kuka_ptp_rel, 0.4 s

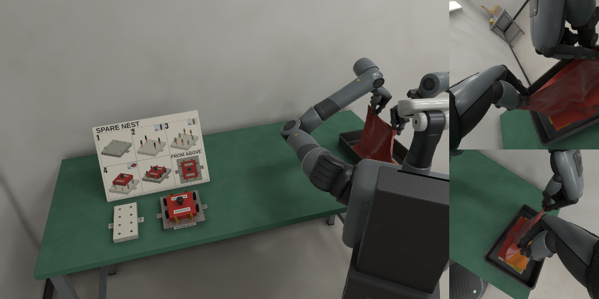R joints 111 55 -90 88 -56 66 -165, 489 36 1027, -37 -1 -93, 70 65 -29, 0, tips 11 42 123, 24 48 124, 6 45 64, -14 43 57. L joints 65 51 -30 103 76 -91 1, 610 124 1034, 6 14 -99, -61 79 7, 0, tips 15 -41 124, 24 -52 125, 6 -45 63, -14 -43 56. Torso joints 520. Base. Camera -802 129 1778, 73 36 -58, 41 -91 -6

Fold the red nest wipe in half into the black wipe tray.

R: PTP_REL {A1 -0.98, A2 1.07, A3 -0.64, A4 -0.22, A5 -0.99, A6 -0.21, A7 -0.43}
L: PTP_REL {A1 0.95, A2 -2.24, A3 -2.03, A4 -2.24, A5 -1.78, A6 1.25, A7 -0.09}
